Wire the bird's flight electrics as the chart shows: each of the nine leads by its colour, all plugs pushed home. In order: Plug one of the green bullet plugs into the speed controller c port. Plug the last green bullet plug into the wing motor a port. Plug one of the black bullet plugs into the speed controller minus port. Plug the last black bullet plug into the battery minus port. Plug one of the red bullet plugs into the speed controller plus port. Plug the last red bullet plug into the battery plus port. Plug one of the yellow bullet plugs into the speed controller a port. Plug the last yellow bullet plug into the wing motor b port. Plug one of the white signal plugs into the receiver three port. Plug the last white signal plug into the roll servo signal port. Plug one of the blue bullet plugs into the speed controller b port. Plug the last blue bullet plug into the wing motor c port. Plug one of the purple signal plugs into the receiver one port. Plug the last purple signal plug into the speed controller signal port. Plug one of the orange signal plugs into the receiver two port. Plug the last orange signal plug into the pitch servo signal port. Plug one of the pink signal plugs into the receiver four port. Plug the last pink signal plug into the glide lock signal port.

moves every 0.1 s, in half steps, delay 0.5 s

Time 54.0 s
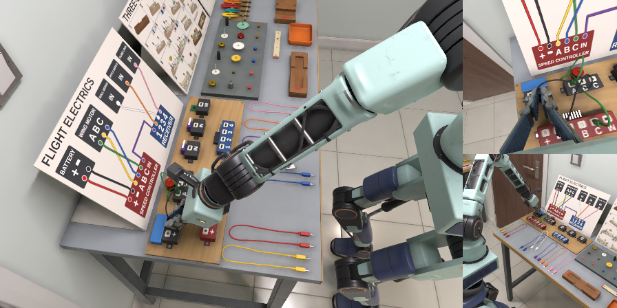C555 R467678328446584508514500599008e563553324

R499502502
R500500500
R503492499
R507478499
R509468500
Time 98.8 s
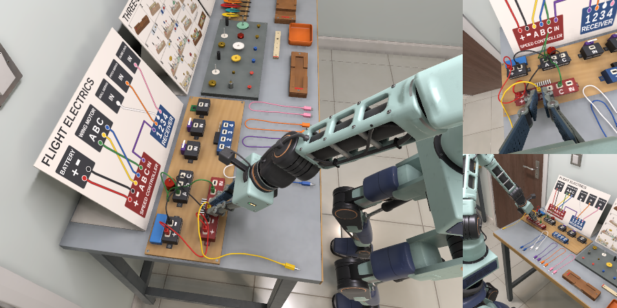C555 R491676335447584508514500599013e577547311

R509488489496502485500
R511490490495502482500
R516494485493502477500
R522496481491502472500
R526498477491502467500
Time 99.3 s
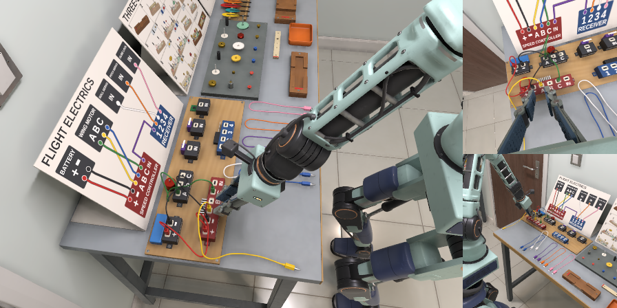C555 R496669333453588507515500599024e579536333

R527498475490504465500
R527500475490504465500
R527502475490504465500
R526506477490504465500
R526506477492504465500
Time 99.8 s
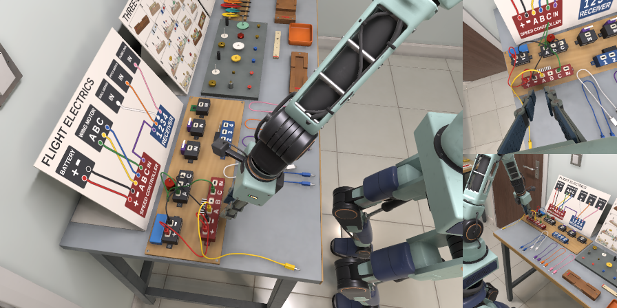C555 R500666330470595504517502599024e575535353

R526508477492504465500
R526508477492504465500
R526510477491504467500
R526510477491504467500
R526512477492502465500
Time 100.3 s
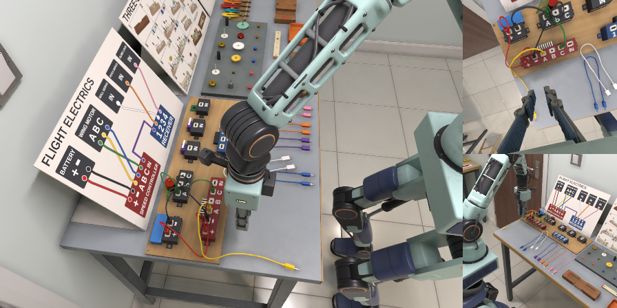C555 R507666323503600496521504598024e566543361

R526514477490502465500
R526516477490504465500
R525518479492504465500
R524520480493504468500
R525522479491504467500
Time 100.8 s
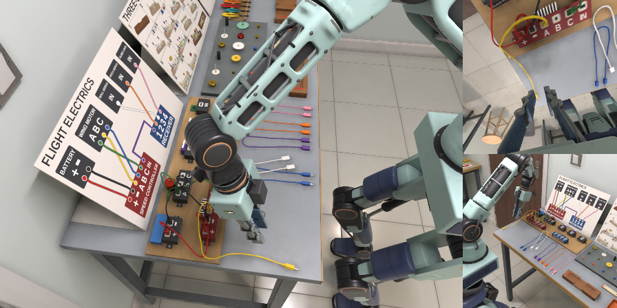C555 R515668317534593487526504596024e555556362

R524526480492504465500
R524530482492504465500
R518532484493504472500
R515536487494502480500
R510528493496502489500
